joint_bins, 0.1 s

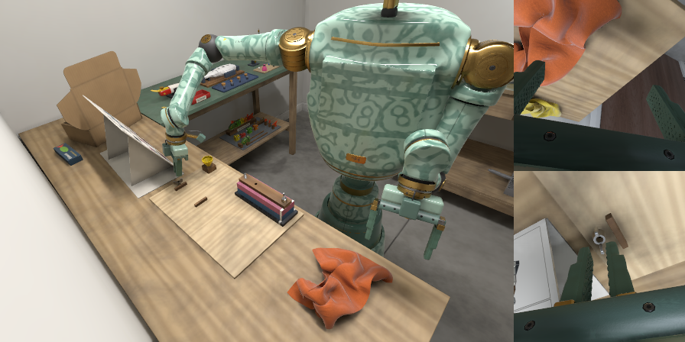R joints 70 91 -95 98 93 -61 63, 355 -569 66, 17 -11 -98, 54 84 0, 16. L joints 15 -7 -15 129 59 -159 78, 419 156 144, 42 0 -91, 0 100 0, 110. Torso joints 404. Base. Camera 891 101 677, -66 -41 -62, -48 87 -7

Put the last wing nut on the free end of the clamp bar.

126 127 127 127 126 132 128 37 128 128 128 128 128 128 128 255 128 128 128 128
